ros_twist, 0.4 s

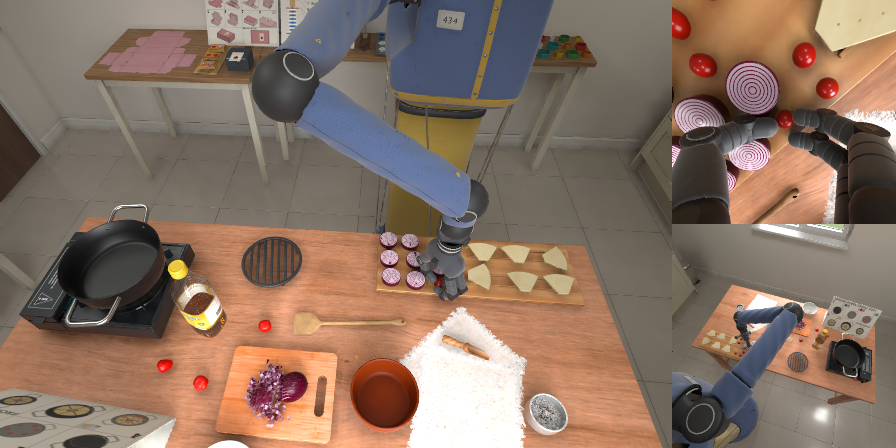R 618 5 14, 2 0 -100, 71 70 1, 14, tips 0 -19 158, 15 19 160, -15 16 159. Base. Camera 1222 -150 970, -63 -13 -77, -17 98 -3

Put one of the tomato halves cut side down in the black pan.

twist: {linear: {x: 0.000, y: 0.001, z: 0.012}, angular: {x: 0.00, y: 0.00, z: 0.00}}
gripper: {position: 0.011}
thumb: {thumb_x: 0.000, thumb_y: 0.000, thumb_z: 0.000}
index: {index_x: 0.000, index_y: 0.000, index_z: 0.000}
middle: {middle_x: 0.000, middle_y: 0.000, middle_z: 0.000}
cmd_vel: {linear: {x: 0.000, y: 0.000}, angular: {z: 0.000}}
